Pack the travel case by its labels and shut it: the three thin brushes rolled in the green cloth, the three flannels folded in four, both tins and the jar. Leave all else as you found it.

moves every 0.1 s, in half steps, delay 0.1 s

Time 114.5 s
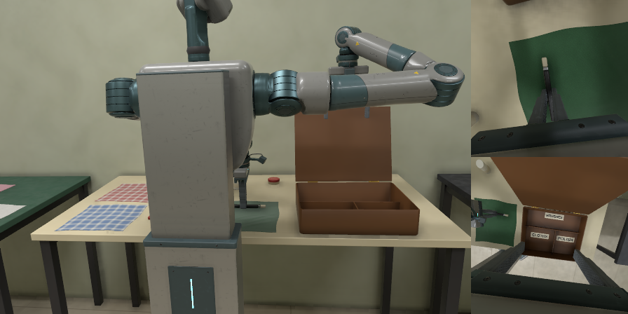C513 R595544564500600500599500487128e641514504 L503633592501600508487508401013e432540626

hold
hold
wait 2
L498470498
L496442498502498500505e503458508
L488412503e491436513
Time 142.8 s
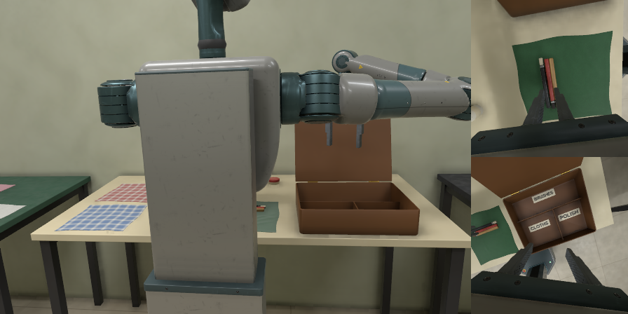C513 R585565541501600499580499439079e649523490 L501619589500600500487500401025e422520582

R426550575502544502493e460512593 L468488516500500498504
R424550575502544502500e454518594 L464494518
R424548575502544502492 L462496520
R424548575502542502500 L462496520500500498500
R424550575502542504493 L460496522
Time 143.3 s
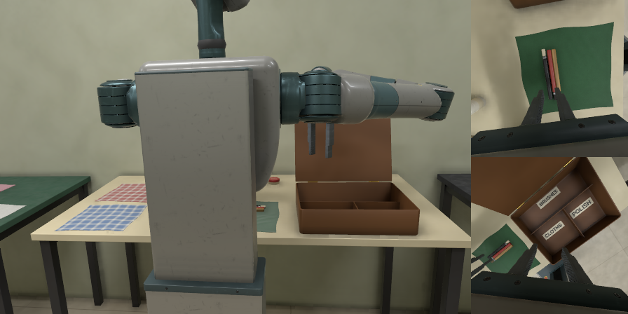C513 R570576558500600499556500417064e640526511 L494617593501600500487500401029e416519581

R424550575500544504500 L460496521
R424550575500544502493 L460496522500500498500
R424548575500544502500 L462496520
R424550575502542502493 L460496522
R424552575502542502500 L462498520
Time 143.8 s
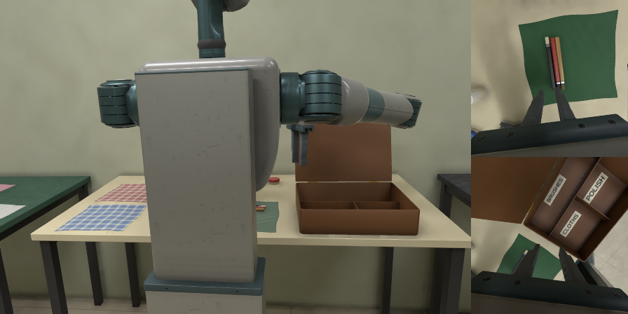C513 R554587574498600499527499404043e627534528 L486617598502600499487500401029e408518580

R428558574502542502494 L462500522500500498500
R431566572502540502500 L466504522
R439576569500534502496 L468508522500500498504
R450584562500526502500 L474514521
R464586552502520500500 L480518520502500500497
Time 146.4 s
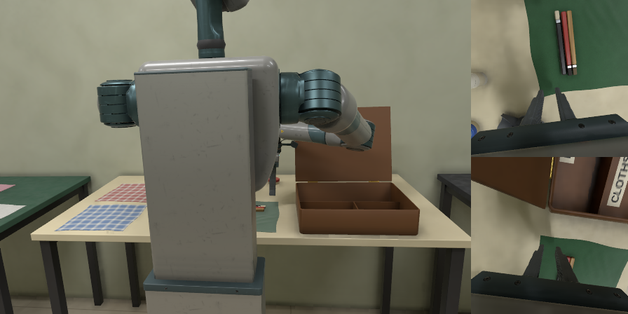C513 R533623601497600500487500401030e599555544 L476624608503600499487500401030e400523578

R502534500500500498500 L502530504500500502500
R502534502 L502532504
R500532502500500498500 L502530502
R500528502 L502528502500498502500
R500524500 L500522502
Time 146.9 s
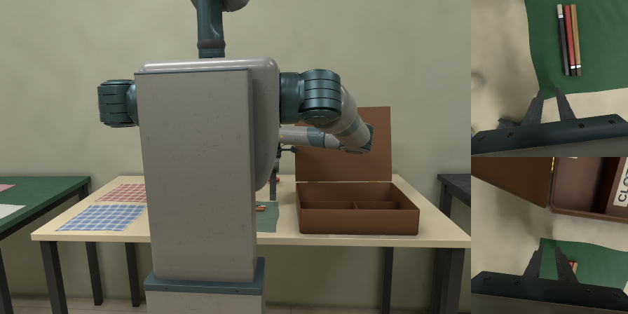C513 R533630601498600500487500401030e598557544 L476630609503600499487500401030e403527579

R502518500 L500518500
R502510500
hold
hold
hold
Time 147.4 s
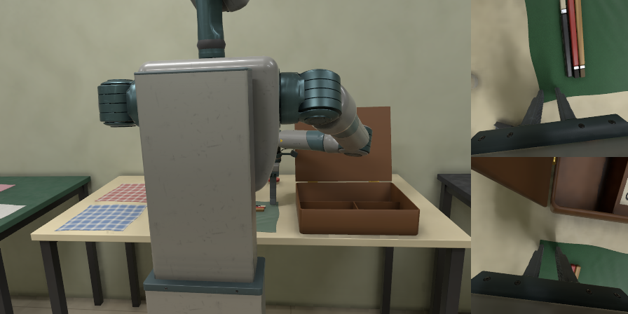C513 R534633601498600500487500401030e597559544 L476633610502600499488500401030e404530579

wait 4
R500500498 L502498498
L502502498
R500502498 L500506498
L500508498
R500502498 L500508498
L500508498
R500502498 L500508498
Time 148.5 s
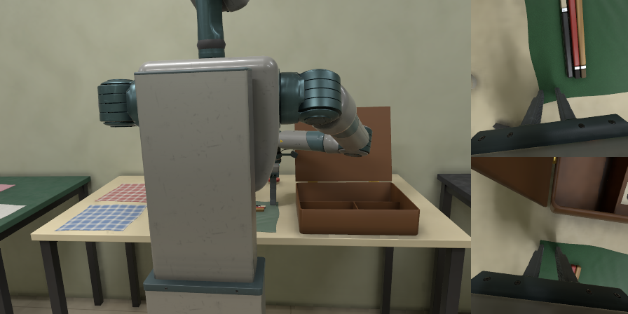C513 R534634602498600500487500401030e597559544 L476635610502600499488500401030e405530579

hold
R498502498500500498496 L500508496500500500494
R498502496 L499506494
R499502494500500500493 L499506492500502500497
R499502494500500500495 L499506490
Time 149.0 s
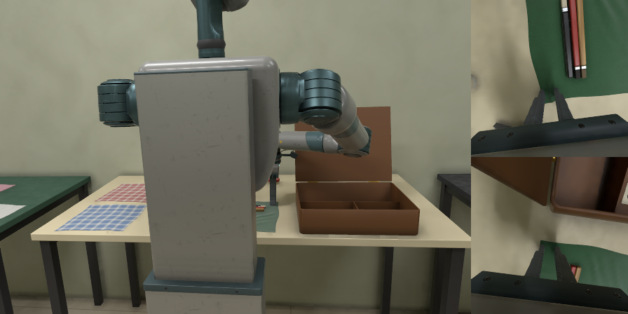C513 R533635601499600500487500401023e597560544 L476635610502600500488500401022e405530579

R499502492500500500493 L499506490500500500496
R499502492 L499504490
R499504492500500500497 L499506490500500500497
R499504492 L497506490
R499504492500500500497 L497506490500500498496
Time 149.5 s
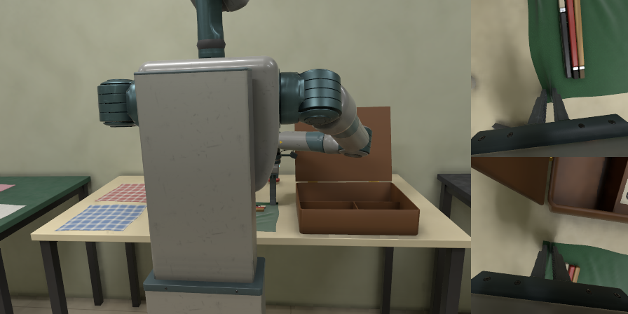C513 R533635601499600500487500401013e597560543 L476635609501600500487501401014e404530579

R499504490 L497506490
R499504490498500500497 L499506490498500500497
R499504490 L499506490498500500500
R499504492498500500497 L499506490498500500497
R499504492
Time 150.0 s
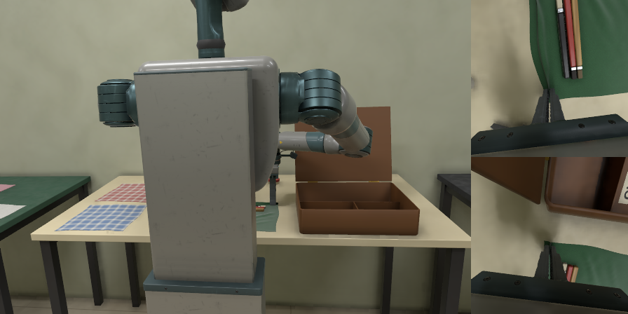C513 R533635599499600500488500401005e597560543 L476635608502600500487500401005e404530579

R499504490 L497506490
R499504490 L497506490
L497506490
R499504492500500502504 L497506492500500500504
hold
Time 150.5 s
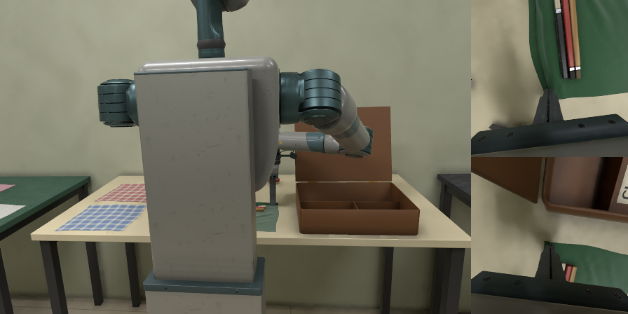C513 R533635599499600500488500401002e598560543 L476635607502600500487500401002e404530578

hold
R500506496
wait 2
R499498494500500500500 L497498494
R501490494502500500500 L497490490502498500500
R501478492504500500500 L497480488
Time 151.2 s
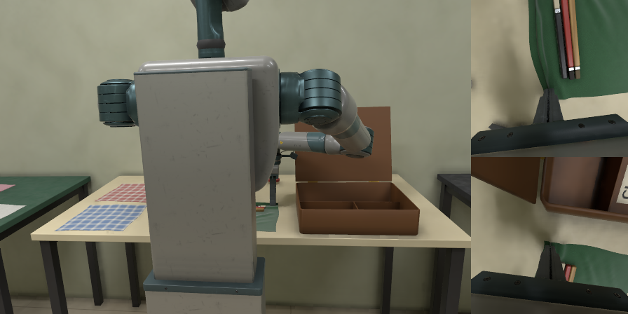C513 R533635598498600500488500401002e598560542 L476635606502600500487501401002e403530578

R501470490506500499500 L496470484506500497500
R498466484508500499500 L496468480508500497500
R500470480510500497500 L495470476510500499500
R499472476512500497500 L495474474512500499500
R497476472514500498500 L495476472514500498500
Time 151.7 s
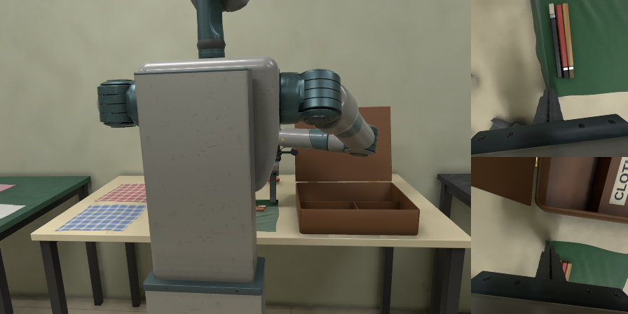C513 R533630596499600505488505401002e602558541 L475630603503600505488505401002e399527578

R496482468514500498500 L496482468514500498500
R496486464514500498500 L496486464514500498500
R496492464514500498500 L494492464514500498500
R496496464514500498500 L494496464514500498500
R496502464514500498500 L494500464514500498500
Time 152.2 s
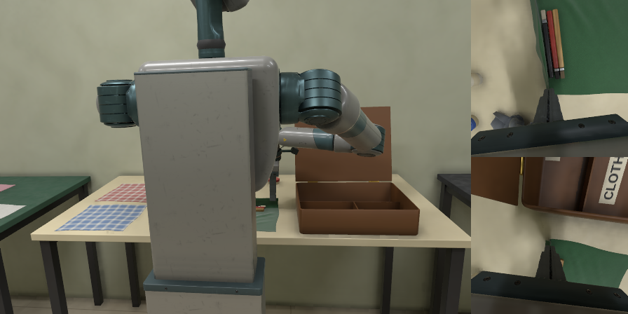C513 R532626590500599516488515402002e606559538 L475626597504599515488515402002e395524577

R496504464514500496500 L496502464514500498500
R496506466514500496500 L494506464514500498500
R496506466514500496500 L495508468514500498500e498512498
R497506470512502499500 L495508470512498499500
R497506474512502499500 L497506474510500499500
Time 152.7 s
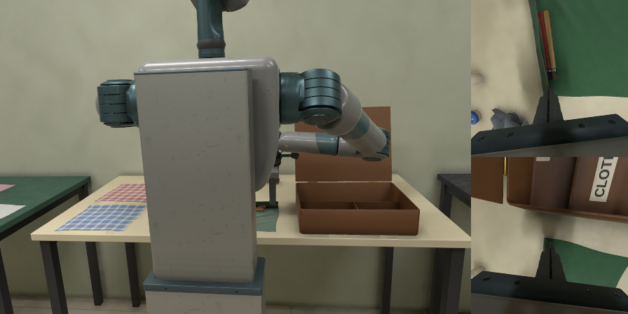C513 R531627583502597526488526404002e609562534 L474627590505597525488526404002e393527576

R498506478510500499500 L498504478510500499500
R498506480508500499500 L498504480508500499500
R498504482506500499500 L498504484508500499500
R498502486506500499500 L498504486
hold
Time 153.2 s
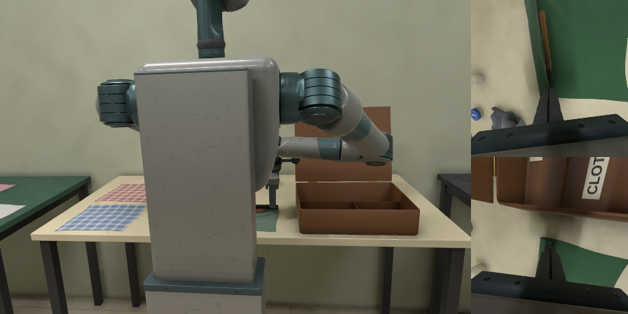C513 R531628578502595532488532406002e610565531 L473629585506595532489532406002e392530575

L499500494
R500500496
hold
hold
hold
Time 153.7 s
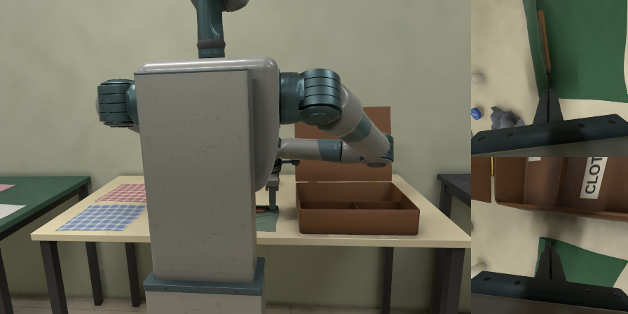C513 R531629577502594534488534407002e610565530 L473629584506594533489533406002e393531575

R499500494502500500500 L497502494504500500500
R499504490506500499500 L497504490508500499500
R498506486508500499500 L496506486510500501500
R498506484510500499500 L496504484512498501500
R498504486510500497500 L498504484510498499500
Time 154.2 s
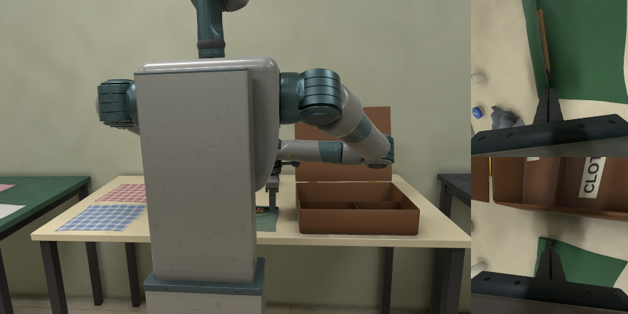C513 R530630576503593536488536407002e610566530 L473630583507593536489536407002e393532575

R499504488508500497500 L499504488510500499500
R499504490506500497500 L499504490508500499500
R499504490506500499500
L499500492
L500498496502500500500
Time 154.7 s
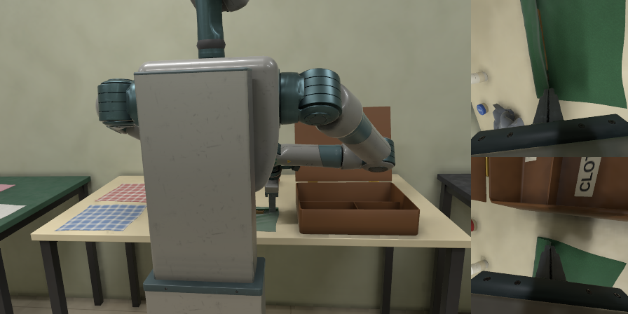C513 R530631574504591541489541410002e610569528 L473631581507591541489542410002e393536575

hold
hold
hold
hold
R500498498500500500514 L498498498500500500514
R500498498500500500507 L498498498500500500507
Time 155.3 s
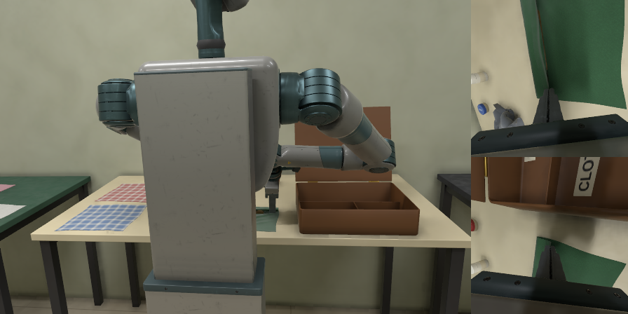C513 R530631574503591542489542410002e610569527 L473631581507590542489543410002e393537574

hold
hold
R500498498500500500507 L500500498500500500507
hold
hold
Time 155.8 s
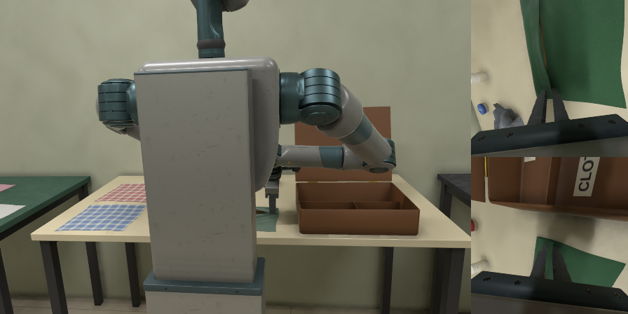C513 R530631573503591542489542410015e611569527 L472631581507591542489542410015e393536574

L500498498
R500498498500500500507 L500498498500500500508
hold
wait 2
R499488492 L499488492
R498476486498502500503 L498476484496500500503
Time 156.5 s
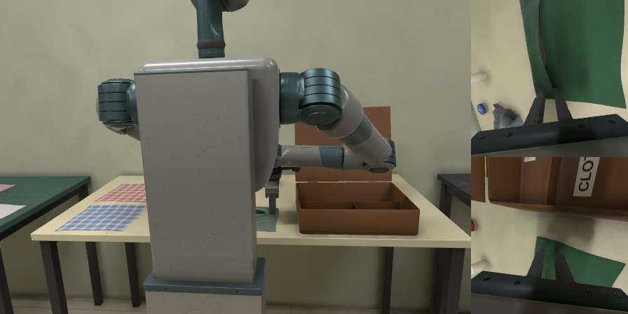C513 R530631573503591542489542410022e611569527 L472631581507591542489542410023e393537574

R496464478494502501500 L497464476494500503500e503468508
R495458472492500501500 L497456472492500503500
R495458470490500501500 L499456470490500503500
R495458470490500501504 L499456470488500501503
R495460472488500501500 L497460472488500501500
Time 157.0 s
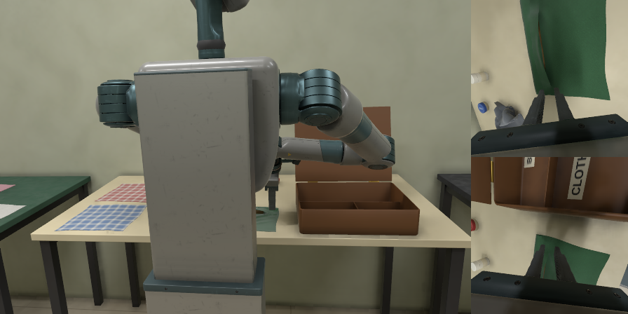C513 R530624569503593537488538408029e611567529 L472623576506593537489538408029e393531575

R495464472486500500500 L495464474486500502500
R497468476486500500500 L495470476488500501500
R498472478488500501500 L498472478488500501500
R498478482490500501500 L498478480490500501500
R498482484492500501504 L500482484492500501504
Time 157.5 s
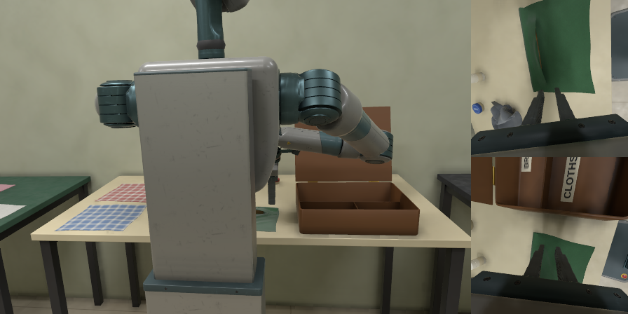C513 R529617564502596529487529405029e610563532 L471617571505596529489529405029e392525576

L499488490
R499492494498500500497
hold
L500498498
hold
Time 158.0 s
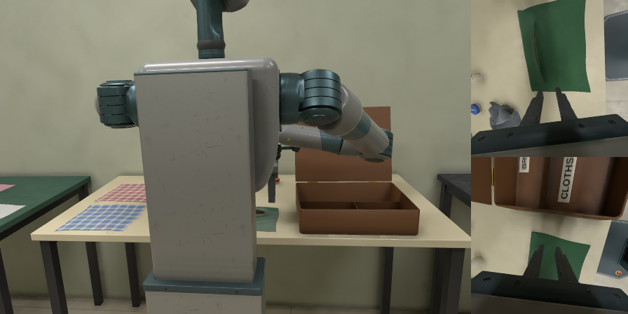C513 R529615562502596526487526404030e610562533 L471615570505596526489526404033e391523576

L500498498500500500503
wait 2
R496504478494500501500 L498504480494500501496e502494502
R491510457486500502503 L496510460486500502495e506498501
R487516435480500502500 L491516439480502504500e502506502
R485520421476500503494 L490520427476502503500
R485526419476498503500 L489526423474502503500
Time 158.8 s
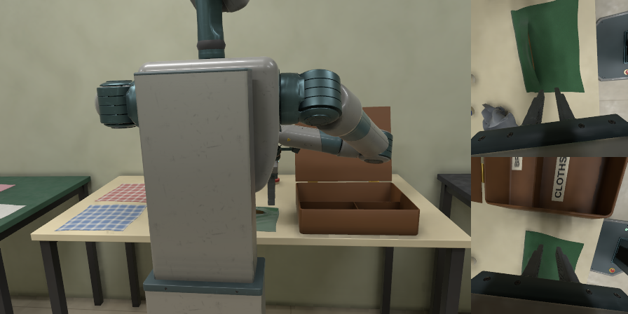C513 R528617557501598520487520403033e610563533 L471616565504598520488520403028e392523576

R485534423476498503500 L490534427474500503500
R489544437480500502500 L493544438480500502500
R493552451484500502500 L495552452484500502503
R496552468488500503500 L496552468488500501500e504538496
R498550478492500503500 L498550478e504530498
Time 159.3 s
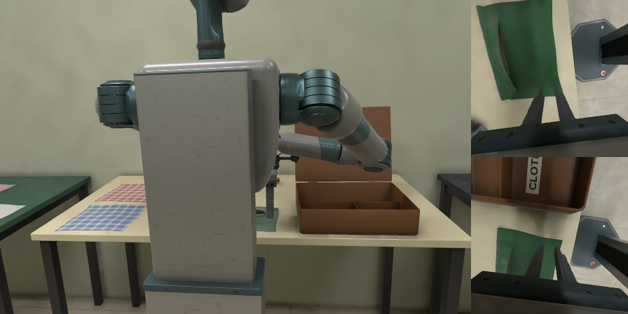C513 R525624543499600505487505401026e608570529 L469624551502600504487504401029e392531575

R498542486494500501500 L498542484494500501496e504524498
R499534488496500500500 L499534488e504526496
R499520492
hold
hold
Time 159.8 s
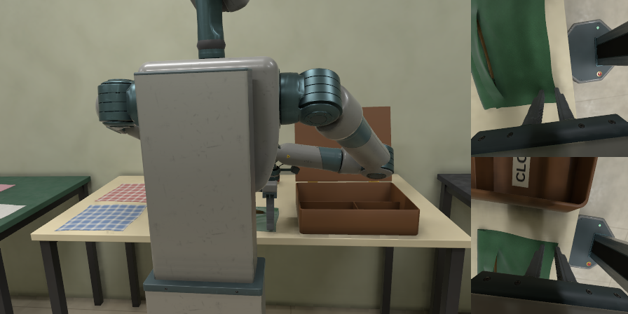C513 R525633539499600500487500401026e609574526 L469633548502600499487500401027e393536574

L500500498
hold
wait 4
R500500498 L500502498
R500502498 L500504498
L500506498
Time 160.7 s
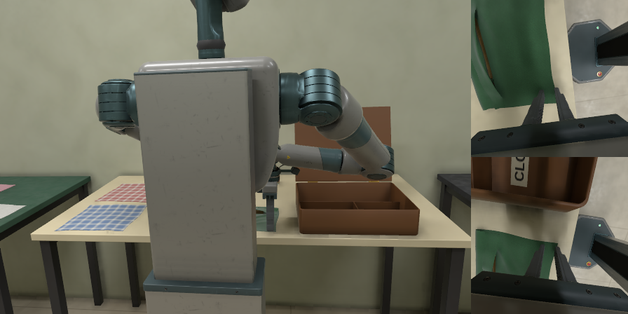C513 R525634539498600500487500401026e609574525 L468634547502600499487500401027e393537574

R500502498 L500506498
L500506498
R498502500 L500506498
L500508498
R500502500500500500496 L500508500500500500494
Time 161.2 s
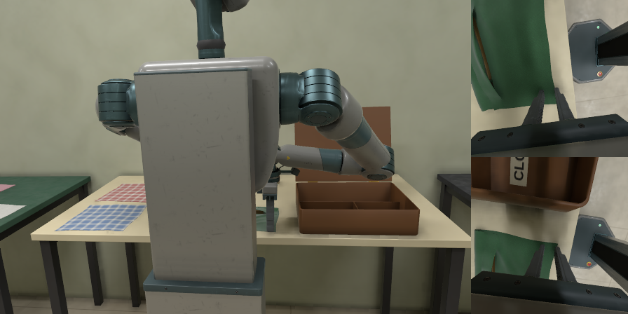C513 R525634539498600500487500401026e609574525 L468635547502600500487500401027e393538574

R500502502 L500506502
R500502502500500500494 L500504504500500500496
R500502504
R500502504500500500497 L498504504500500500496
R501502506 L498504504
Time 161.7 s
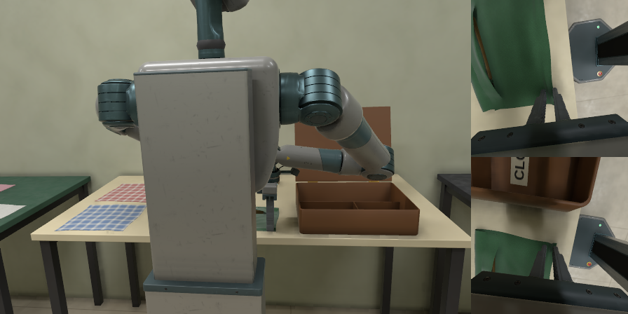C513 R525635540498600500487500401013e609574525 L469635548501600499487500401014e393537574

R500502504500500500497 L498506504500500500497
R500502504 L501504506
R500502504500500500497 L501504506500500500497
R501502506
R500504504500500500497 L498504504500500500497
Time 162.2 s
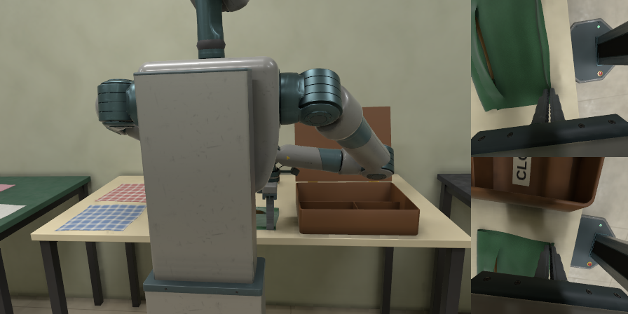C513 R525635541498600500487500401005e609574525 L469635549501600499487499401005e393537574

R502504504 L498504504
R502502504 L499504506
R502502504
R500502504 L500506504
R500504502500500500504 L500506502502500500504
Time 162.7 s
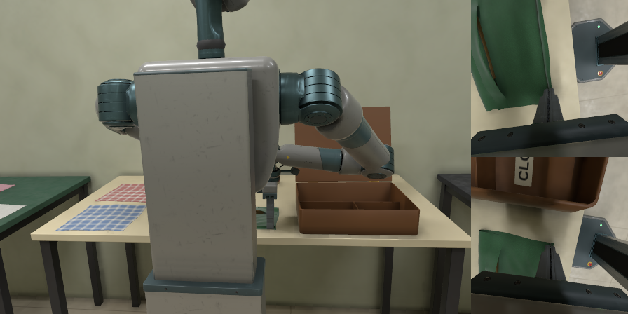C513 R525635542498600500487500401002e609573526 L469635550501600499487499401002e393537574

L500504502
hold
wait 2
R500486504 L498488504500498498500
R503468510 L499470510
R504448518 L500448516
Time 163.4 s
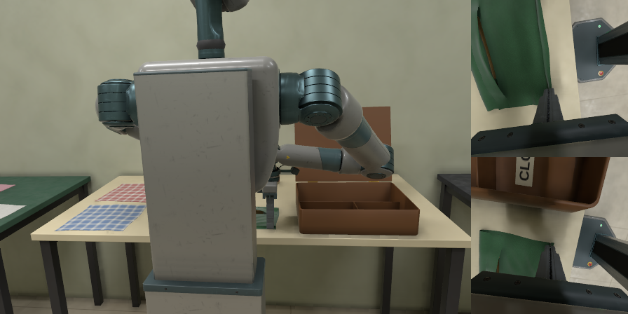C513 R525634542498600500487500401002e609573526 L469635550501600500487500401002e393537574

R504434522 L502434518
R505430530 L503430524
R506430536 L502430532498500500500e490440503
R507434546498500500500 L503434544e494438503
R508438551496500500500 L505438550496500500500
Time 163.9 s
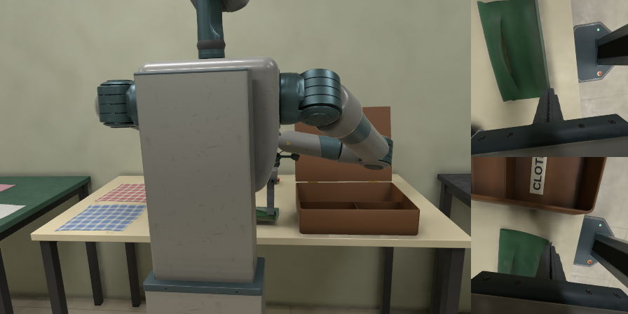C513 R526622548498600500487500401002e609566531 L469622555502600499488500401002e390527575

R508444555e497448530 L506444556496500500500
R509450561494500499500e502432534 L507450562494500503500
R509458565494500499500e496432535 L507458566494500503500
R510466569494500501500 L508468570494500501500
R510476573494500501500 L508476574494500501500
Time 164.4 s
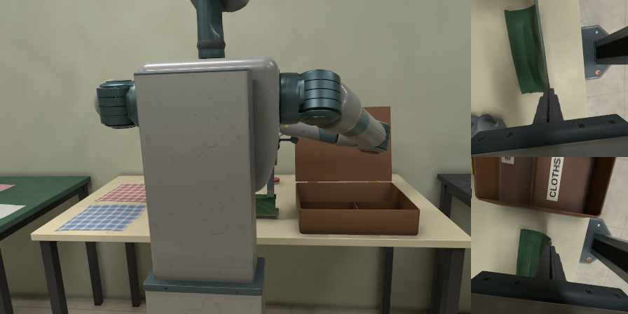C513 R527610560498600496488496401002e609554538 L471611568502600495488496401002e389516575

R510484575494500501500 L508484576494500501500
R511494577494500501500 L508494576494500503500
R510504575494500501500 L508502576494500503500
R512516573494500501500 L508514574494500501500
R512526571494500501500 L510526571494500501500
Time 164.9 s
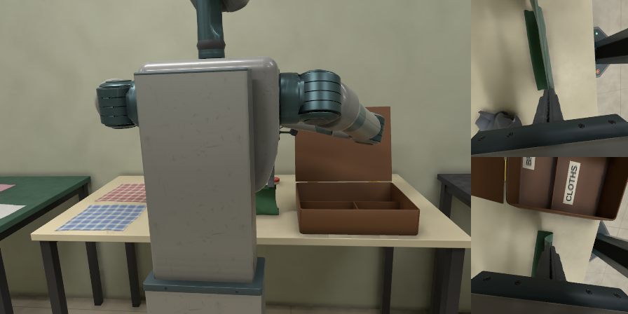C513 R529608577497600491488490401002e606549543 L473608584501600490488490401002e392515576

R509536567496500500500 L507538568496500500500
R509544563496500500500 L507544562496500502500
R508552555 L506552554496500502500
R507556546496500498500 L505556546496500500500
R506558536 L504556536
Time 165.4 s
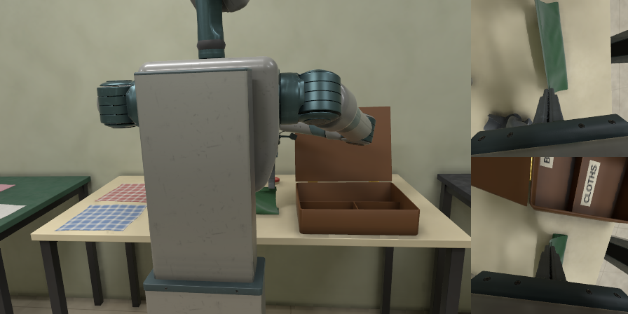C513 R531615591496599486488485402002e599551546 L475616599500599485488485402002e399522578

R505556528498500498500 L501554530498500500500
R504550522 L500548522
R504542518500500500500 L502540518
R504534514 L502534514500500502500
R503526510498500500500 L501526510
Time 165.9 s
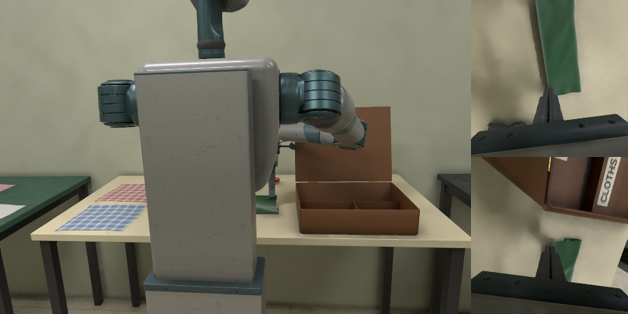C513 R532627598496599484488483402002e594555548 L476627606500598483488483402002e406531579

R503518506 L499516506
R500508502 L498506502500500500500
hold
hold
hold
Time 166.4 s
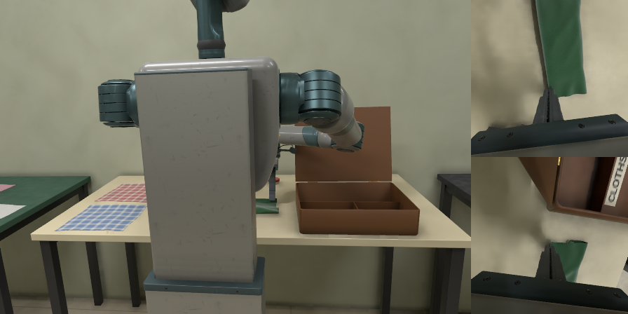C513 R532630600496598483488482402002e592556548 L476630607500598482488483402002e407532579

R502504498 L500504498498500500500
R502510498498500500500 L500508498
R502512498496500500500 L500512498496500502500
R500512498 L500510498496500502500
R500508500496500498500 L500508498
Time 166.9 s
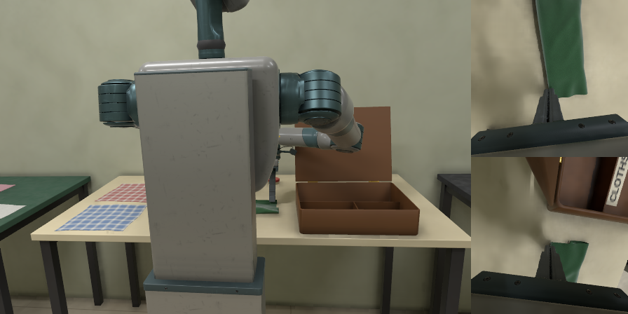C513 R533632600495598482488481403002e592557548 L476632607500598481488481403002e408533579

R500508500 L500506498
L500504498498502500500
hold
hold
hold
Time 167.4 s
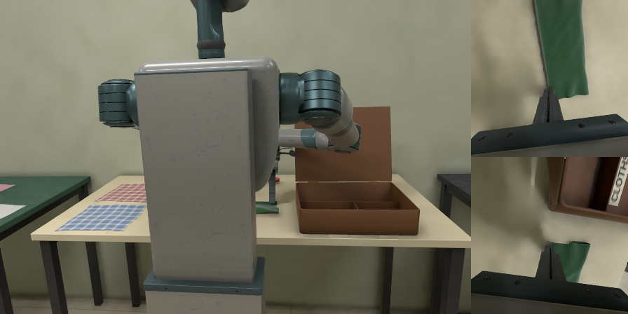C513 R533633600496598480488480403002e590557549 L476633607499598479487479403002e409535579

R500498496500500500514 L500498496500500502514
R500498496500500500508 L498498496500500502508
hold
hold
hold
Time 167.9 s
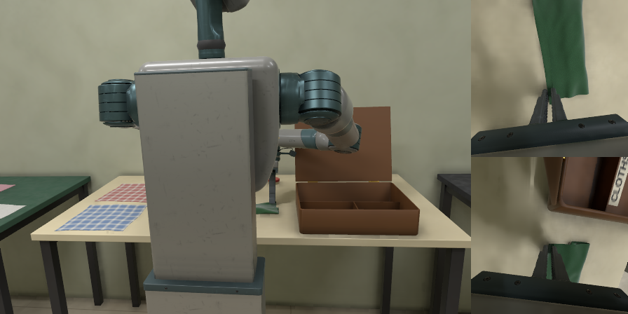C513 R533633600496598480488480403010e590557548 L476633607499598479487479403010e410535579

R500498498500500500497 L500498498500500500497
hold
R500498498500500500506 L502498498500500500506
hold
hold
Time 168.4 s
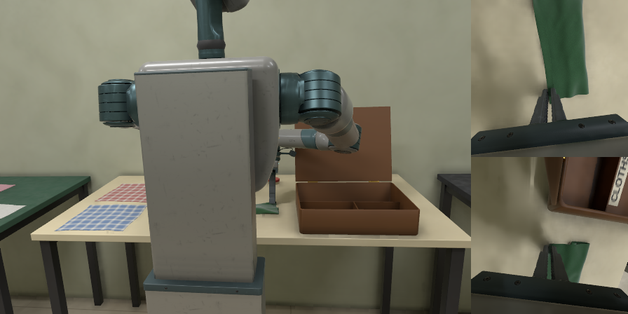C513 R533633600496598480488479403009e590557548 L476633607498598479487479403009e410535579

R500496498500500500509 L500498498500500500509
hold
hold
hold
R498472502502498500500 L498470502504498498500
R496448504506498499510 L494444505508498497504e480460502
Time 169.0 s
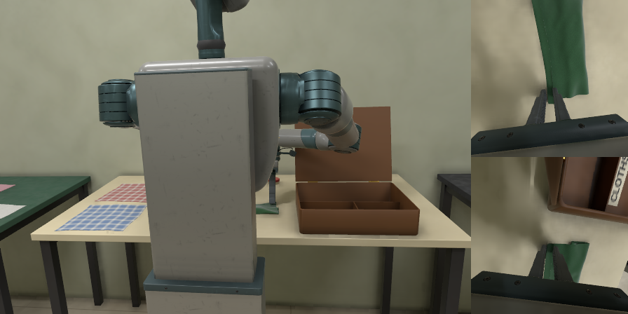C513 R533633600496598480488479403018e590557549 L476633607498598479487479403018e410535579

R482432500510500499500 L472420503510498497500
R466436488512500499511 L447416496512500499500
R449452475512500499500 L418424487512500499500
R436466467512500499512 L400434483514500498504
R429478460512500497500 L389442478512500501500
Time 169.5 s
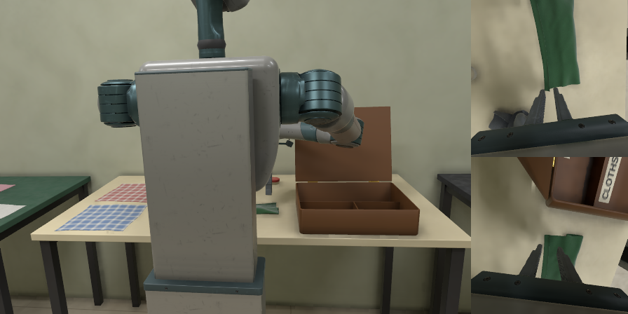C513 R528622599497599486488486402039e592552550 L469619607500599486488486402022e398524578

R427480460512500497510 L387444478512500501503
R429482460512500497500 L391446478512500501500
R433484461512500499508 L397450477512500501500e402464446
R440488462510500499500 L405454478510500501500
R446494468510500499505 L415458479508500501500
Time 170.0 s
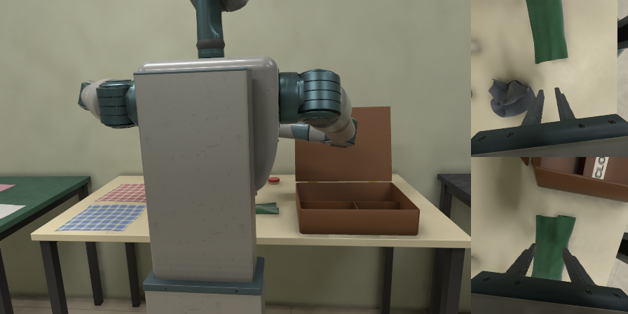C513 R513618591499600495488495401069e587553552 L445608603501600496488496401029e373515567

R457506473 L426464484
R467518475504500500500 L436472485502500500504
R477526478 L448478488
R484526484 L458484488
R491518489 L475488493500500502497
